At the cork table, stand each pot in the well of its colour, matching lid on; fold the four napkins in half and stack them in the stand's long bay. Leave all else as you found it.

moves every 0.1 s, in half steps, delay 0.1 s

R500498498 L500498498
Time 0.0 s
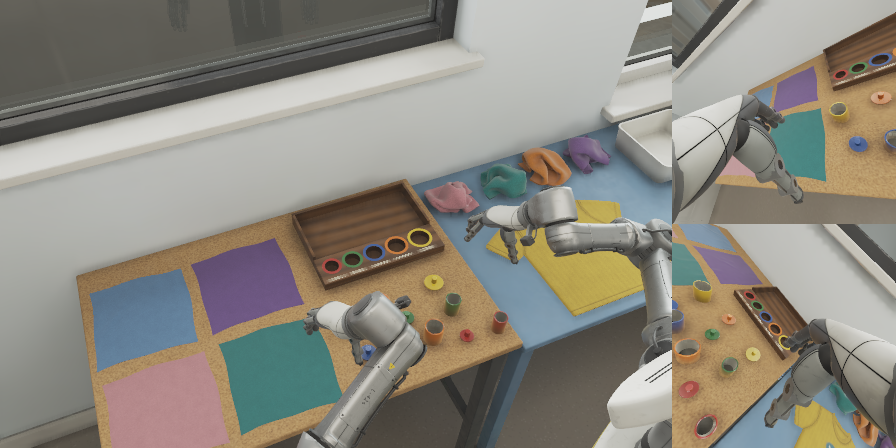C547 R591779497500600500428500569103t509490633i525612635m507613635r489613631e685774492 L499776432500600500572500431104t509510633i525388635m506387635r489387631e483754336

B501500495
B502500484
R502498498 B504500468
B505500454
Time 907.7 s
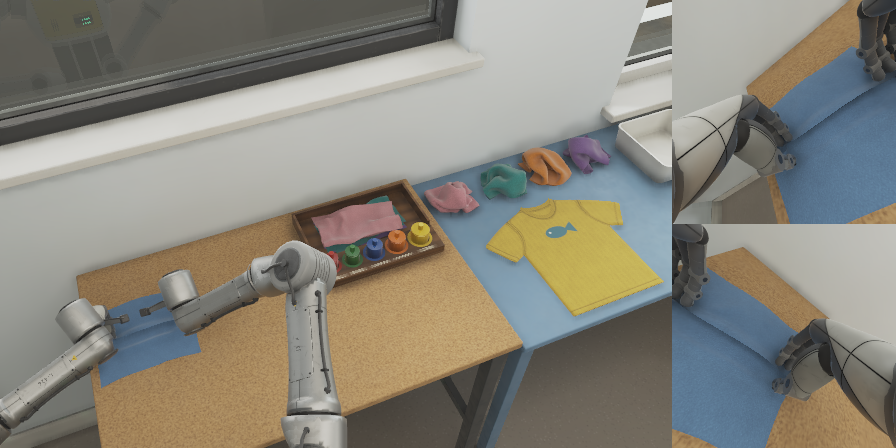C547 R397827483504599490463511592021t515532634i525568636m507570635r489571632e482732442 L355826466504599489537489408022t515469635i525431636m506430635r488429632e314787372

Ri500501500
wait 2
R502500498502500500500t499497500i500504500m500503500r500503500 L502500498502500500500t500503500i500496500m501497500r500497500
R502502496t499494500i500506500m500506500r500506500 L502502498504500502500t499506500i500492500m501493500r500494500
R502502496504500502500 L502500496504500502500i500493500m500493500
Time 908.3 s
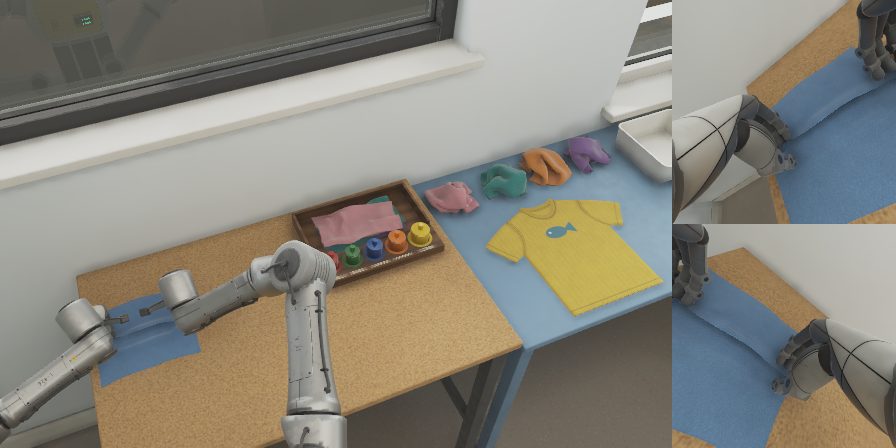C547 R397827483504599490463510592023t515531634i525570635m507571635r489571632e482732442 L355826466504599490537489408023t515469635i525429635m507430635r488429632e314787372

R502498496508500504500i500505501 L502498496506500502500i500493501
R502498498510500504500i500504501 L500498498510498504500i500496500m499499500
R502496498510500504500 L500496498510498504500i500499500
R502496496508500504500i501500500 L502496496510500504500i500502500m500501500
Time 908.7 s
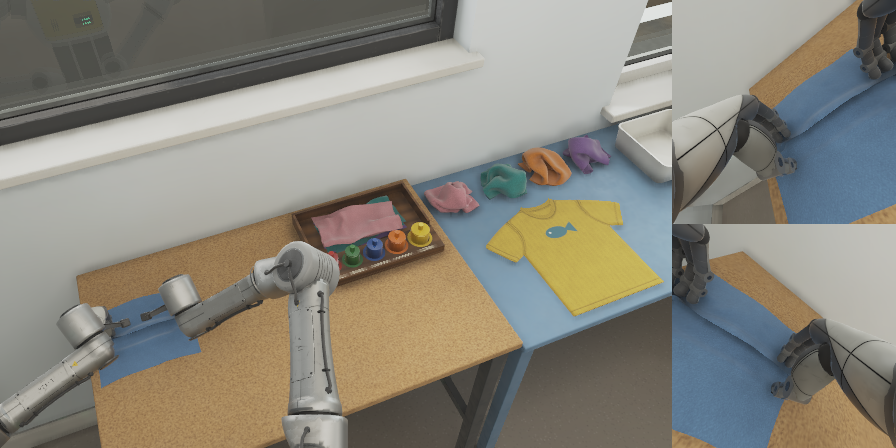C547 R397827483502600496463505593033t514526634i525576636m507576635r489576632e484733442 L355826465502600495537495407036t514474635i525422636m507423635r488424632e313788371

R502496496508500504500i500499500 L502494496510500504500
R502496498510500504500 L500494498510500504500i500502500
R500496498510500504500 L500496498510500504500
R500496498510500506500 L502498498510500504500
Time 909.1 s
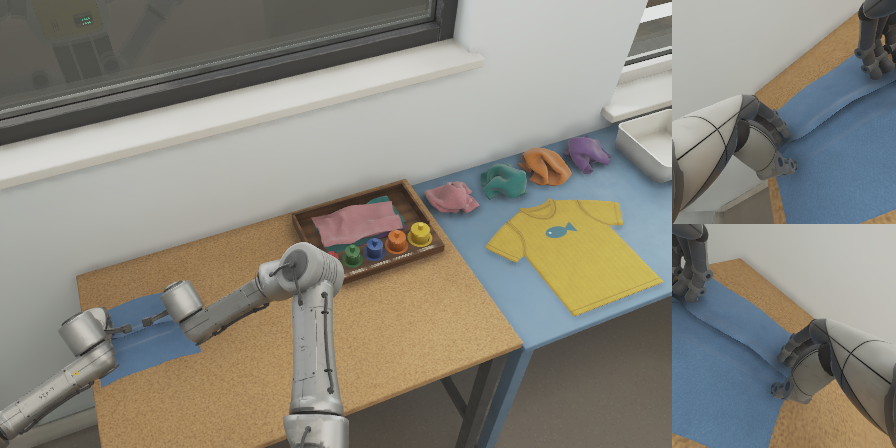C547 R398826483500600503463497593034t514526634i525576636m507576635r489576632e486735443 L355826466499600503537503407034t514475635i525424636m506424635r488424632e312790369

R500498498510500506500 L502500498510500504500
R502500498510500504500 L502500498510500506500
R500500498510500504500e498510502 L500498498510500506500
R500498498510500504500 L500498498510500504500
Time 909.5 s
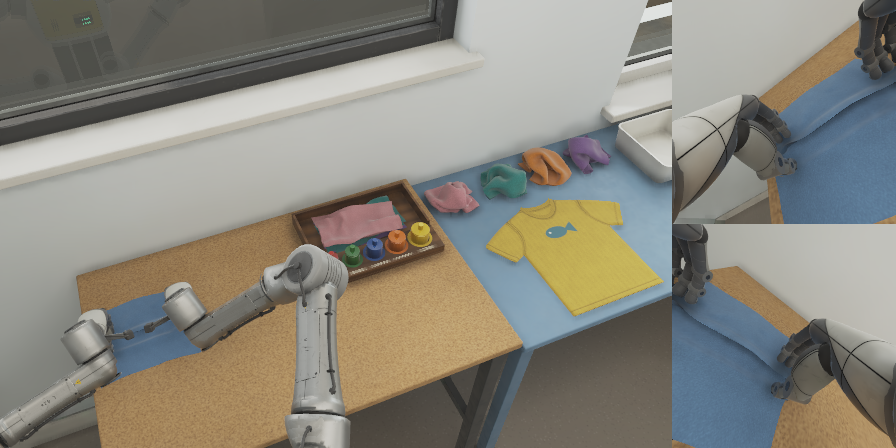C547 R397826483496599510463489592033t514526634i525576636m507576635r489577632e488737443 L355826466496599510537511408034t514475635i525424635m506424635r488424632e312792367

R500498498510500504500 L500500498510500504500
R502500498508500504500 L500500498508500504500
R502500498508500504500 L502500500508500504500
R502500500506500504500 L502500500506500502500
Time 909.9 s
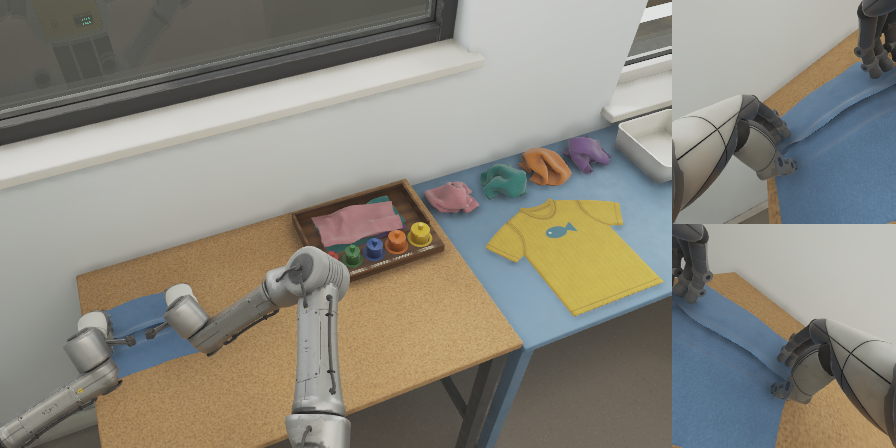C547 R397826483494598517464482591034t514526634i525576636m507576635r489576632e489739444 L355826466493598517537518409034t514475635i525424635m506424635r488424632e311794366

R500500500504500502500 L502500498504500502500
hold
Lt500499499
hold
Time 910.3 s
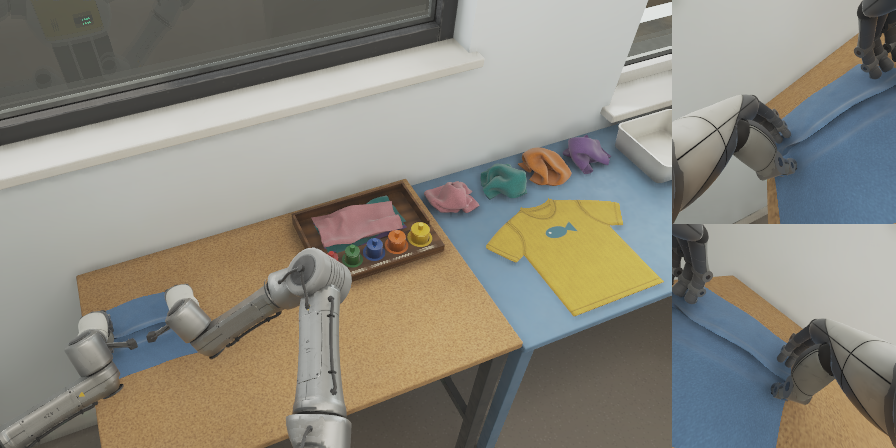C547 R397826484492598520464478591034t514525634i525576636m507576635r489576632e490740444 L355825466491598520536522410034t514474634i525424635m506424635r488424632e311795365

hold
Rt500501499 L500500500
Rt500502499
hold
L500502500
R500502498t500501500 Lt500499501
L500504498
R502500498
Rt500500501 L500506498
R502502496 L502506496
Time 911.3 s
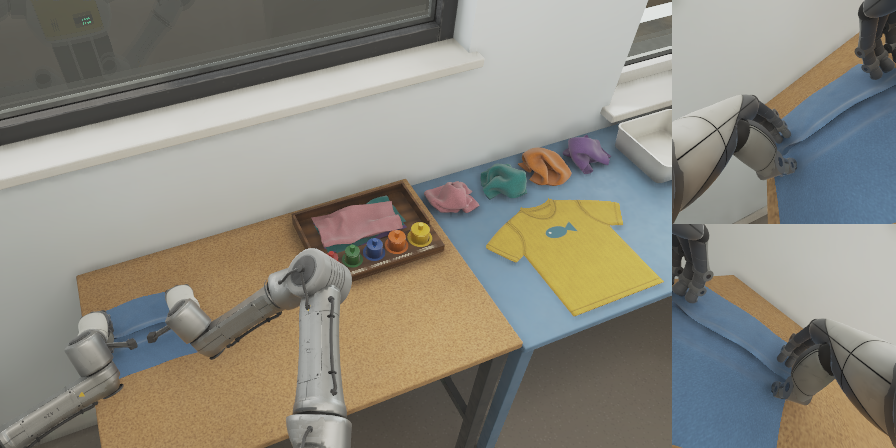C547 R397826483492598520464478591032t515527634i525576636m507576635r489576632e490741444 L355825466492598520536522409033t515474634i525424635m506424635r488424632e311795365

R502502494 L502504494502500500500
R502502492 L504504492t500501500
R504502490t499497500 L506504488t500502500
R504500488t499495501 L506502486t499504500
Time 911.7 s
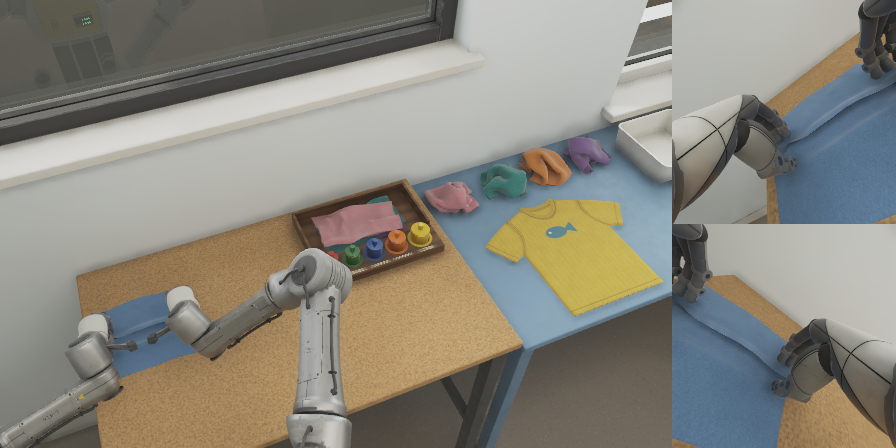C547 R398826483492598520464478591029t515530634i525576636m507576635r489577632e490741444 L355826465492597521537522410030t515470634i525424635m506424635r488424632e311796364

R506500486t499494501 L508502486t499506501
R506500486t499493501 L506500484t499508501
R506502486t499493501 L506502484t499508501
R506502486t499493501 L506502486t498509501
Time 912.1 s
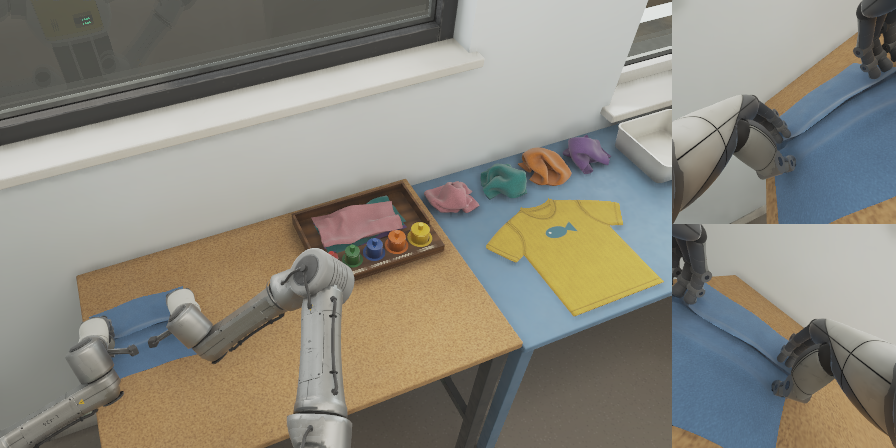C547 R398826480492598521464478591031t515528634i525576636m507576635r489577632e491741444 L356826462492597521536523410030t515471634i525424635m506424635r488424632e310797363

R506502486t499493501 L506502486
R506504486t499492501 L506502484t498509501
R506504486 L506504484t498510501
R504502488t499491501 L506504486
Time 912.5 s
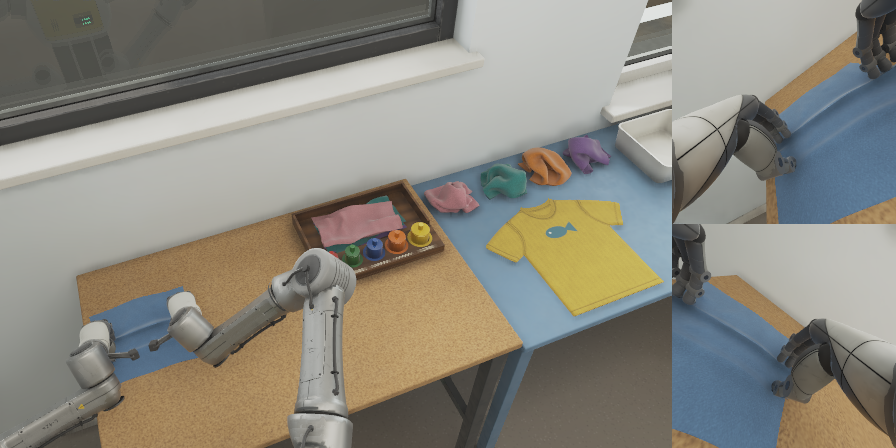C547 R399826478492598521464478591031t515528634i525576636m507576635r489576632e492741444 L357826460492597521536523410032t515472633i525424635m506424635r488424632e310797362

R504502490 L504504488
R504502492t498491500 L504504490t498510502
R504504492 Lt498511502
Rt499492501 L502504494t498512502
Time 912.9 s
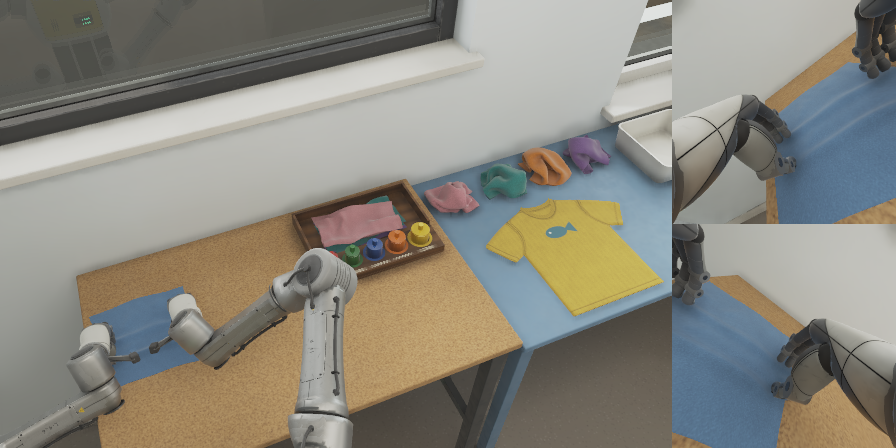C547 R400826476492598521464478591033t515526634i525576636m507576635r489576632e493741444 L358826458492597521537523410031t515472634i525424635m506424635r488424632e310798361

hold
Lt498513501
Rt499491501
Lt498514501
L500504496498500500500
R500502498498500500500 L500504498
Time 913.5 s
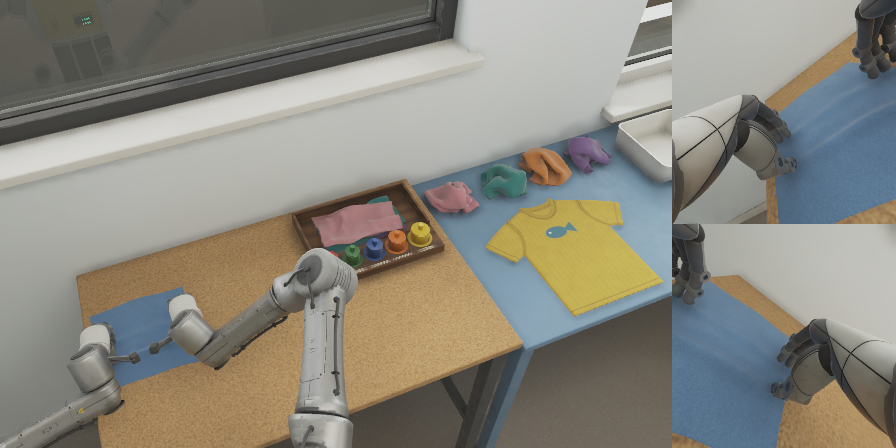C547 R400826476492598520464478591033t515526634i525576636m507576635r489576632e493741444 L358826458492597521537523410032t515473634i525424635m506424635r488424632e310798361

R500502500496500498500 L500504500496500498500t498513501
R500500500492500496500 L500502500492500498500t498513501
R500500502490500496500t499493501 L498502502490500496500
R500498502490500496500 L498500504490500496500t498511501
